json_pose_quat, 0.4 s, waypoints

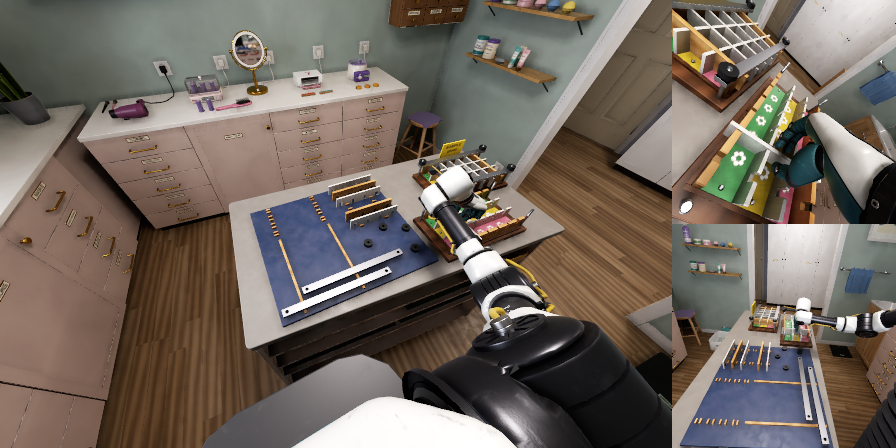R 385 -659 75, -4 -4 -100, -6 -100 4, 21, tips 15 29 125, 24 65 125, 7 65 125, -10 42 60, -22 40 54. Base. Head -26 48. Camera 63 -41 674, 60 -29 -75, -44 -90 0
{"arm": {"position": [0.385, -0.659, 0.075], "rotation": [0.021, 0.999, -0.028, -0.021], "gripper": 0.021, "thumb": [0.015, 0.029, 0.125], "index": [0.024, 0.065, 0.125], "middle": [0.007, 0.065, 0.125], "ring": [-0.010, 0.042, 0.060], "little": [-0.022, 0.040, 0.054]}, "base": [0.000, 0.000, 0.000], "head": [-0.452, 0.838]}

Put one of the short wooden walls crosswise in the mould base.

{"arm": {"position": [0.384, -0.658, 0.132], "gripper": 0.019, "thumb": [0.015, 0.030, 0.124], "index": [0.024, 0.064, 0.125], "middle": [0.007, 0.064, 0.125], "ring": [-0.010, 0.040, 0.066], "little": [-0.022, 0.040, 0.059]}}
